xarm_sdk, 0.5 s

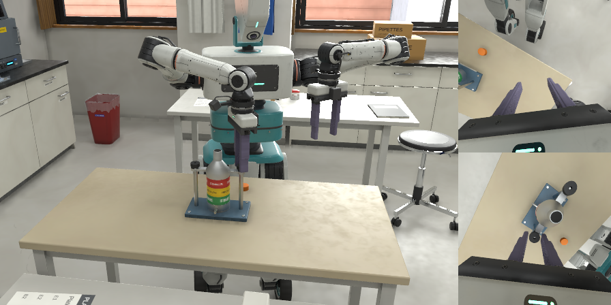R 491 -66 162, 0 0 -100, -98 -21 0, 35. L 349 220 203, 0 0 -100, -42 91 0, 69. Base. Camera 1684 -201 693, -92 8 -38, 8 100 0
right.set_servo_cartesian([491.2, -66.4, 161.6, -179.9, 0.0, -77.9])
right.set_gripper_position(232)
left.set_servo_cartesian([349.0, 219.9, 203.0, 179.9, 0.1, -155.3])
left.set_gripper_position(457)
base.move(0.0, 0.0, 0.0)

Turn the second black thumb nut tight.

right.set_servo_cartesian([491.8, -66.9, 161.3, -180.1, 0.1, -17.2])
